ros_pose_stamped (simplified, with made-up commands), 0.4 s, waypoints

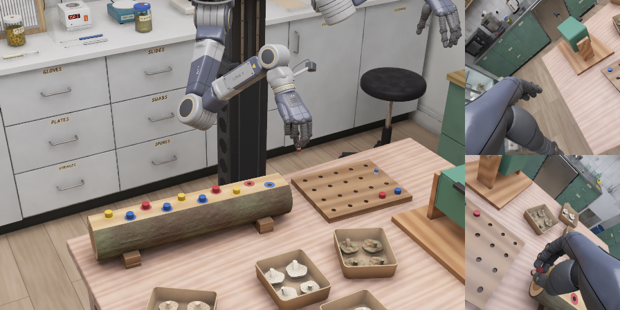R 512 -171 1045, 1 0 -100, 100 -2 1, 4, tips 15 38 124, 23 58 125, 7 56 125, -10 42 58, -22 41 53. L 458 319 1237, 0 0 -100, -100 0 0, 96, tips 15 12 123, 21 -106 124, 4 -106 125, -12 -107 122, -28 -104 102. Base. Camera 1801 -1053 1915, -76 40 -51, 47 88 -1
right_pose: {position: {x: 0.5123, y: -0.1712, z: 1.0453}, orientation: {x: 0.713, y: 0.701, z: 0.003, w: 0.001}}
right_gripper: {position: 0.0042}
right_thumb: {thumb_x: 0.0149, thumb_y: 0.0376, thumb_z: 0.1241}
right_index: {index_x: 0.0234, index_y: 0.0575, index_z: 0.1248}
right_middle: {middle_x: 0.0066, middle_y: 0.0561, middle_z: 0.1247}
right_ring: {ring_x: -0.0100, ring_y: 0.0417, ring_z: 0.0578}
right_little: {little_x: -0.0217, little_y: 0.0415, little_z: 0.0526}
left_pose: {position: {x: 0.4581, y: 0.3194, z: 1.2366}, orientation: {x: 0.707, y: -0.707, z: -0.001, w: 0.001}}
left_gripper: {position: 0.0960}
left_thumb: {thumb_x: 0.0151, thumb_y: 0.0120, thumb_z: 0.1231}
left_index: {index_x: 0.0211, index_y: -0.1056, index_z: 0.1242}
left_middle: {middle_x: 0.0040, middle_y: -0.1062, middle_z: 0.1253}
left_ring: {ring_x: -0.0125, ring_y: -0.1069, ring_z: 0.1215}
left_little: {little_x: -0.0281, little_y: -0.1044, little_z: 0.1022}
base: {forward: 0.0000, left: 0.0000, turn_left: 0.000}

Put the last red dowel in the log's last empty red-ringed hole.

right_pose: {position: {x: 0.5220, y: -0.2678, z: 1.0462}, orientation: {x: 0.763, y: 0.646, z: -0.001, w: 0.001}}
right_gripper: {position: 0.0005}
right_thumb: {thumb_x: 0.0149, thumb_y: 0.0436, thumb_z: 0.1221}
right_index: {index_x: 0.0226, index_y: 0.0539, index_z: 0.1235}
right_middle: {middle_x: 0.0065, middle_y: 0.0533, middle_z: 0.1234}
right_ring: {ring_x: -0.0101, ring_y: 0.0418, ring_z: 0.0576}
right_little: {little_x: -0.0211, little_y: 0.0406, little_z: 0.0532}
left_pose: {position: {x: 0.4581, y: 0.3193, z: 1.2366}, orientation: {x: 0.707, y: -0.707, z: -0.001, w: 0.000}}
